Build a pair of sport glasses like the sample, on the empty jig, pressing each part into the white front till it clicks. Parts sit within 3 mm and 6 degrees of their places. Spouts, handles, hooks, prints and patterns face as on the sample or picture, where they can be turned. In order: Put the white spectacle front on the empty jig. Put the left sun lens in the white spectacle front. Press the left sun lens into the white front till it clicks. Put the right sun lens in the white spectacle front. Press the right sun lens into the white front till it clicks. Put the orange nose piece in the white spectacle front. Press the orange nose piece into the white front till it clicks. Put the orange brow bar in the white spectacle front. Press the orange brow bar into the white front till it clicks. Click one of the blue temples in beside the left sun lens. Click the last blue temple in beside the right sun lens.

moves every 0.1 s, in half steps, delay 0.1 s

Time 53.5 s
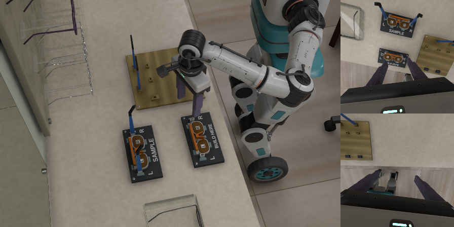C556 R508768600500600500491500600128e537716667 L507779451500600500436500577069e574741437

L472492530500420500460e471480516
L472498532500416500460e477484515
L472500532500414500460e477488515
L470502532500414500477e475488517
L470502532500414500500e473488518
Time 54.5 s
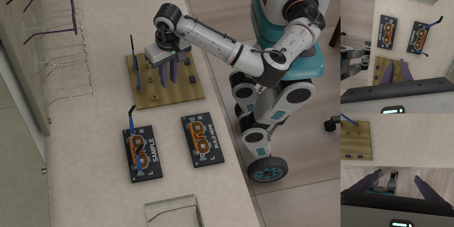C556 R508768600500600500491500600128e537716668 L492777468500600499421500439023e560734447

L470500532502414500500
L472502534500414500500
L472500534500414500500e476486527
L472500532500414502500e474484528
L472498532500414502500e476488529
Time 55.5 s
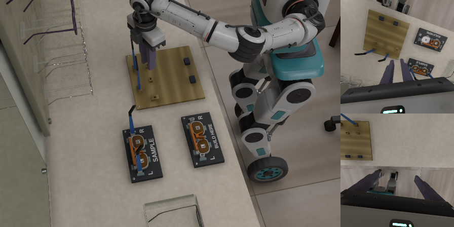C556 R508768600500600500491500600128e537716667 L475777487501600500574499432023e543727465

L474502530500422500500
L474500528500428502500
L478500525500436502500
L483500521500446500500
L485502517500456500500
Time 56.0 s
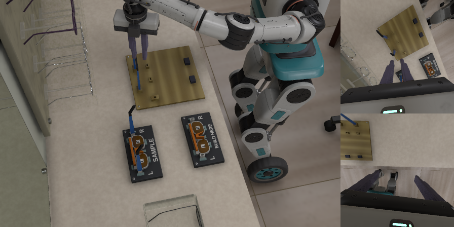C556 R508768600500600500491500600128e537716667 L469777495500600500599500490023e539727473

L487504513500466500500
L492510507500476500500
L496516506500486502500
L498518502500492502500
L500518500e502500494
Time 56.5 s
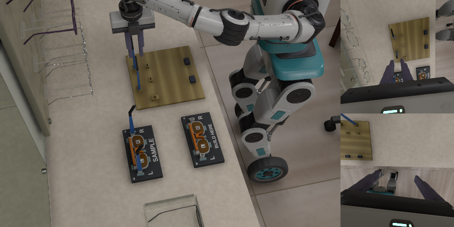C556 R508768600500600500491500600128e537716668 L466779498500600500598500519023e536728477

L500514500
hold
hold
hold
L500510500
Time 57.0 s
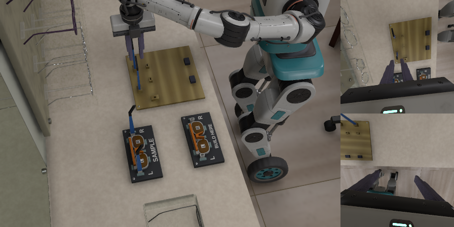C556 R508768600500600500491500600128e537716668 L466782498500600500598500521023e536728476

L500524500
L500552500
L498580500
L498594500
L500590500e497532486
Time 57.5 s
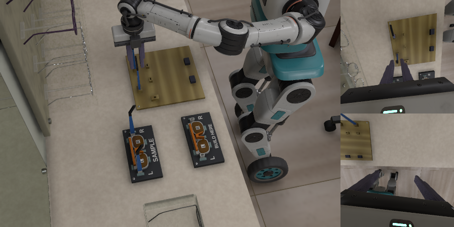C556 R508768600500600500491500600128e537716668 L466796498500600500598500521023e536733473

L502562500
L502532502
L500510500
L500502500
hold
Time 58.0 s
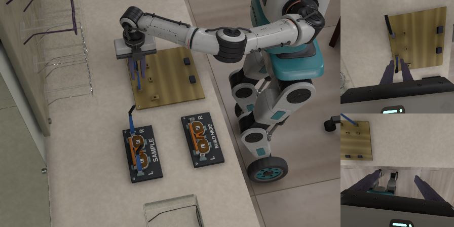C556 R508768600500600500491500600128e537716668 L466808498500600500598500521023e536738470

L500500500500500500477
hold
hold
hold
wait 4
L500480500
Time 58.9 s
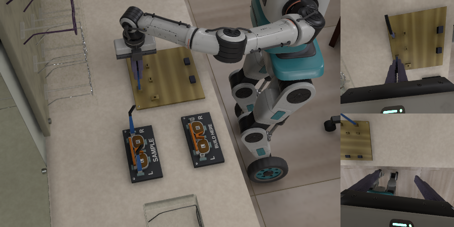C556 R508768600500600500491500600128e537716667 L466808498500600500598500521005e536738470

L502456496500502500500
L511436485500510500500
L524430469500520500500
L543450447500534498500
L559478427500546498500e554490435
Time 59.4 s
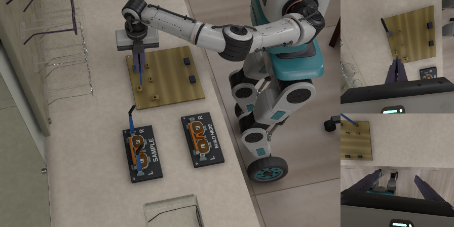C556 R508768600500600500491500600128e537716667 L470794493499600500600501509005e539734468

L567494414500556498500e569500424
L574498406500560498500e575510424
L574500404500562498500e578516431
L574500406498562498500
L576500404498562500500
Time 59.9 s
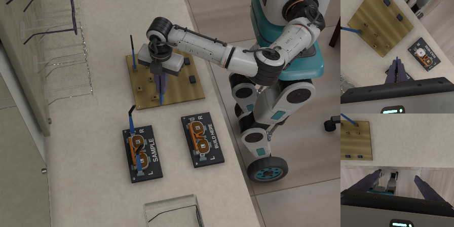C556 R508768600500600500491500600128e537716668 L491792466500600500587500450005e562736444

L576500404500562500500
L576500404498562498500
L572500406498562498500
L569504412498560498500
L565512418498556498500
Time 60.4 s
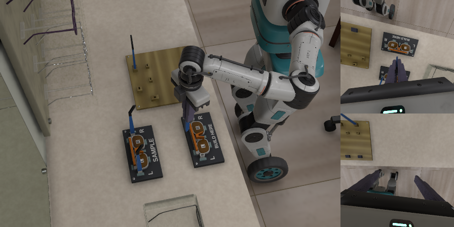C556 R508768600500600500491500600128e537716668 L510792442499600501549501413005e580743435

L550526435498544498500
L533536456498528500500
L517536477498516500500
L506528492
L500516498500502500500
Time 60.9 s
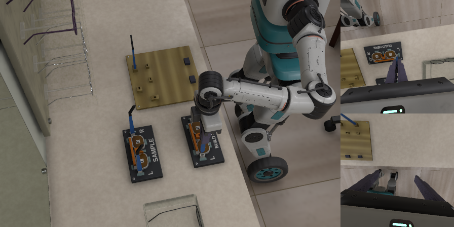C556 R508768600500600500491500600128e537716668 L520800429500600500521500402005e593750431

hold
hold
hold
L500502502
L500508502
L502514500
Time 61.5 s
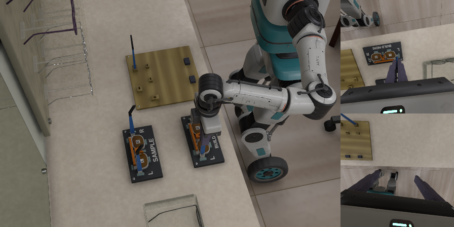C556 R508768600500600500491500600128e537716668 L520802429500600500521500402005e593751431

L502518500
L500518500
L500518500
L500520500
L500520500
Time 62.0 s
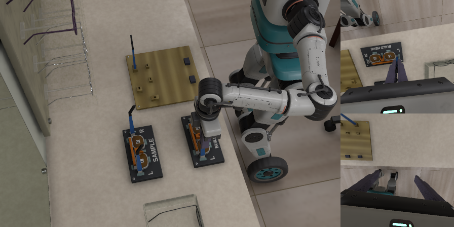C556 R508768600500600500491500600128e537716667 L520806429500600499521500402005e594752431

L500524500
L500528500
hold
hold
L500518500
L500510500
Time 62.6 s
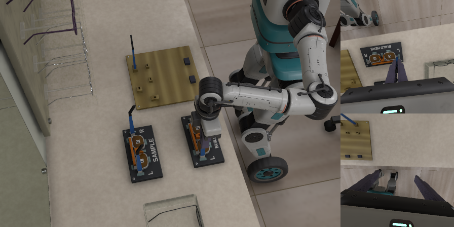C556 R508768600500600500491500600128e537716668 L520806429500600499521499402005e594752431

L500502500
L500494500
hold
hold
hold
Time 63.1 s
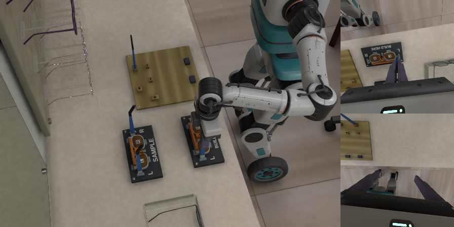C556 R508768600500600500491500600128e537716667 L520806429500600500521500402005e594752431

hold
L500502500
L500504500500500500518
hold
hold
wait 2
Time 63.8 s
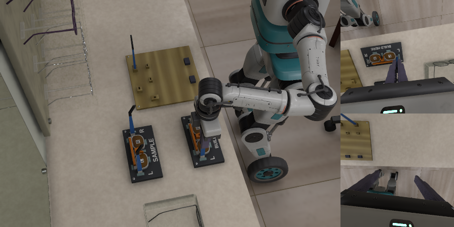C556 R508768600500600500491500600128e537716667 L520806429500600500521500402005e594752431

hold
hold
hold
L500482500
L500460500e494482504
L498428502e486476503
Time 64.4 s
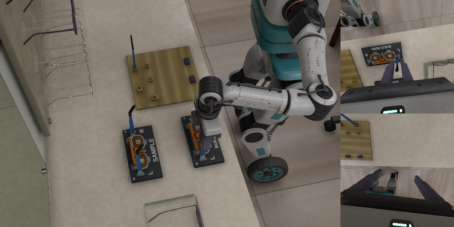C556 R508768600500600500491500600128e537716668 L520803429500600500521500402023e594752431

L498402502e480474505
L495396510500504498500e471466508
L487404519500510498500e465460512
L476436539500520500500e459462514
L462470558500528500500
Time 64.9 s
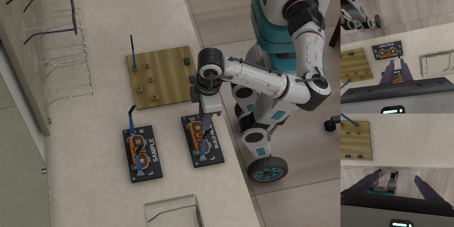C556 R508768600500600500491500600128e537716668 L518778432500600500515500401023e587743433

L451492577500536500500
L440500591500544500500
L436502598500548500500
L436500602500548500500
L436500602500548500500e431472542
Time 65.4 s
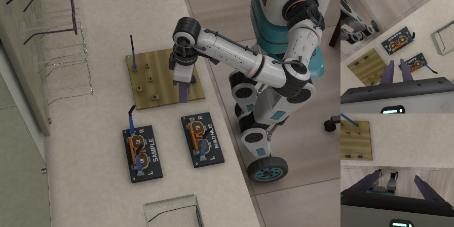C556 R508768600500600500491500600128e537716667 L501776459500600499471499404023e569735441

L434500602502550500500e431472548
L434500600502550500500e429480554
L434502600502548502500e428486560
L434502602502548502500e430488568
L436500602500548502500e429490578
